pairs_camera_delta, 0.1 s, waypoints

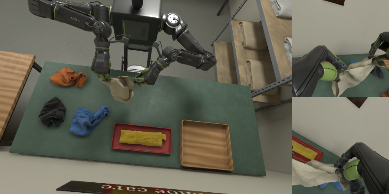R -189 -91 696, -3 56 83, -11 82 -56, 0, tips 11 34 125, 23 45 124, 7 51 127, -10 43 56, -22 42 51. L -57 -89 728, -84 19 51, 8 -88 46, 0, tips 16 -41 125, 25 -46 124, 6 -50 127, -10 -43 56, -22 -42 51. Base. Camera 1005, 8 -33 -94

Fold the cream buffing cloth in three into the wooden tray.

R: position x=+2 y=-2 z=+2 rotation rx=-0.4 ry=-0.1 rz=-1.6 grip=+1 thumb thumb_x=+9 thumb_y=+43 thumb_z=-23 index index_x=-7 index_y=-18 index_z=-10 middle middle_x=-4 middle_y=-21 middle_z=-13 ring ring_x=-1 ring_y=+0 ring_z=-1 little little_x=+0 little_y=+0 little_z=+0 | L: position x=+3 y=-2 z=-3 rotation rx=-0.5 ry=+1.3 rz=-0.4 grip=+1 thumb thumb_x=+5 thumb_y=-41 thumb_z=-24 index index_x=-8 index_y=+17 index_z=-10 middle middle_x=-3 middle_y=+21 middle_z=-14 ring ring_x=+0 ring_y=+2 ring_z=+1 little little_x=+1 little_y=+1 little_z=+0 | base forward=+0 left=+0 turn_left=+0.0
